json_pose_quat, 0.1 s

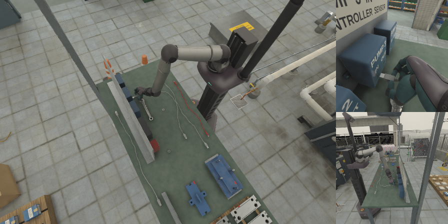R 596 -210 42, 52 -5 -85, -4 -100 3, 4, tips 18 34 106, 18 60 108, 7 45 63, -10 42 56, -22 41 51. Base. Camera 763 498 1227, -25 -36 -90, -87 49 5
{"arm": {"position": [0.596, -0.210, 0.042], "rotation": [0.020, 0.962, -0.014, 0.270], "gripper": 0.004, "thumb": [0.018, 0.034, 0.106], "index": [0.018, 0.060, 0.108], "middle": [0.007, 0.045, 0.063], "ring": [-0.010, 0.042, 0.056], "little": [-0.022, 0.041, 0.051]}, "base": [0.000, 0.000, 0.000]}

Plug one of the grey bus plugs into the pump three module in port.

{"arm": {"position": [0.603, -0.210, 0.042], "rotation": [0.019, 0.963, -0.013, 0.270], "gripper": 0.000, "thumb": [0.018, 0.042, 0.103], "index": [0.019, 0.052, 0.103], "ring": [-0.010, 0.042, 0.057], "little": [-0.021, 0.041, 0.052]}}
